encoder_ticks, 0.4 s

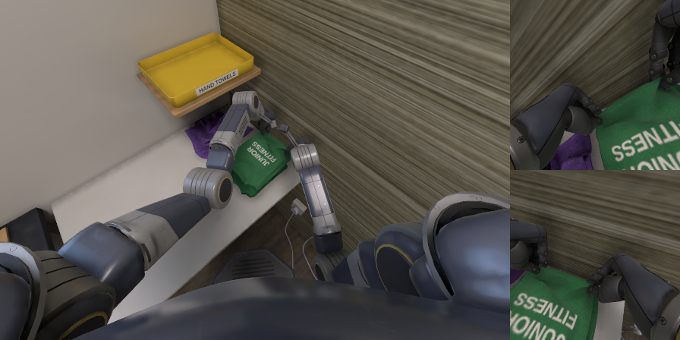R joints -1 4 -7 101 -19 -66 72, 522 -191 905, 36 33 -87, 60 -80 -5, 0, tips 16 37 125, 21 52 126, 7 53 126, -12 47 122, -28 49 109. L joints -30 58 16 30 2 -57 -34, 633 -110 903, 0 8 -100, -64 76 6, 0, tips 14 -36 125, 21 -51 126, 1 -51 126, -13 -47 121, -28 -49 109. Torso joints 666. Base. Head -6 60. Camera 100 -8 1510, 49 -5 -87, -11 -99 0
2040,2098,1973,3197,1836,1299,2871,0,16,37,125,21,52,126,7,53,126,-12,47,122,-28,49,109,1702,2710,2232,2392,2067,1404,1664,0,14,-36,125,21,-51,126,1,-51,126,-13,-47,121,-28,-49,109,666,0,0,2048,1979,2731

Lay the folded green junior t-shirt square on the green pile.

2032,2080,1966,3185,1791,1335,2896,0,22,85,96,18,24,112,5,38,118,-12,47,122,-28,49,109,1702,2679,2245,2416,2095,1438,1635,0,22,-82,97,18,-23,111,5,-38,119,-13,-47,121,-28,-49,109,666,0,0,2048,1979,2731
